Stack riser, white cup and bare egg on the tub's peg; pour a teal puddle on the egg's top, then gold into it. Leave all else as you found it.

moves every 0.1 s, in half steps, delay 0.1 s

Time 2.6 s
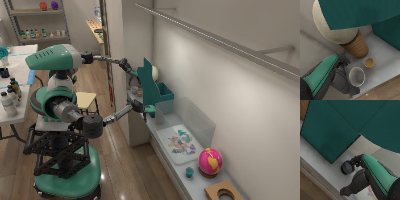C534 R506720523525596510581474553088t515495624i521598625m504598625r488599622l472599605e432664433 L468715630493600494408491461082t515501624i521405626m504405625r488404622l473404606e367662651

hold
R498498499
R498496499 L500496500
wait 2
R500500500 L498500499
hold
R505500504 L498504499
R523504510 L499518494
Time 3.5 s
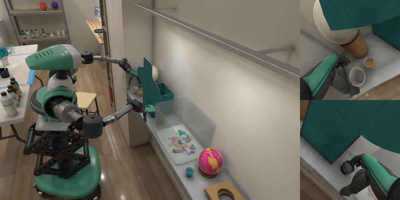C534 R506719524525596510581474553088t515495624i521598625m504598625r488599622l472599605e433664433 L468714630493600494408491461082t515501624i521405626m504405625r488404622l473404606e367662651

R541510519 L499536489
R553514523 L499544489498500499500
R556514523 L501544493
R550514521498500503500 L500538497
R538518517495500506500 L498532499
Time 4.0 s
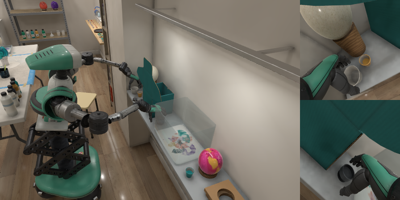C534 R518723529523597509581475553088t515495624i521598625m504598625r488599622l472599605e439665443 L468724628494600493408491461082t515501624i521405626m504405625r488404622l473404606e367666651

R523522510493502509500
R512524504491502511500
R506522502491500511500 L500498500
R503518502493500509500e510494523
R502510501 Le500492500
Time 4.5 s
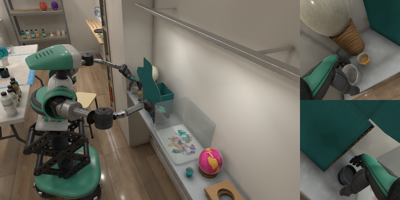C534 R521728530514599503583487554088t515495624i521598625m504598625r488599622l472599605e443665451 L468726628494600493408491461082t515501624i521405626m504405625r488404622l473404606e367667651

R500502500499500502500
hold
hold
Rt500501500m500499500l500501499 Lt500499500m500501500l500498499
Rt500507500i500494500m500494500r500494500l501497501 Lt500494500i500506500m500506500r500506500l500503501
